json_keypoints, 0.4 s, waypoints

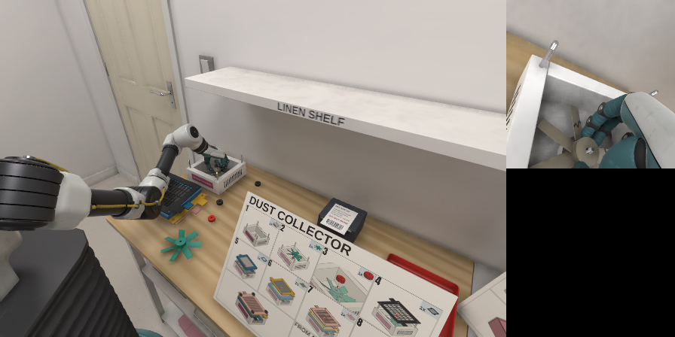R 634 -373 46, -1 -1 -100, 56 -83 0, 25, tips 16 29 123, 23 70 124, 6 69 124, -10 40 64, -21 39 58. Base. Camera -265 -561 647, 83 3 -55, 3 -100 -1
{"arm": {"points": [635.1, -372.2, 165.5, 621.5, -354.3, 45.5, 646.8, -391.6, 45.5], "thumb": [15.9, 29.4, 122.9], "index": [23.4, 69.8, 124.4], "middle": [6.3, 69.2, 123.8], "ring": [-9.6, 40.0, 63.8], "little": [-21.3, 39.5, 57.5]}, "base": [0.0, 0.0, 0.000]}

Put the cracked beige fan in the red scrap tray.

{"arm": {"points": [635.1, -372.3, 166.0, 623.8, -357.8, 46.0, 644.6, -388.5, 46.1], "thumb": [15.9, 38.4, 120.7], "index": [23.0, 65.1, 123.7], "middle": [6.3, 64.9, 123.2], "ring": [-9.7, 40.5, 63.8], "little": [-21.3, 39.4, 57.3]}}
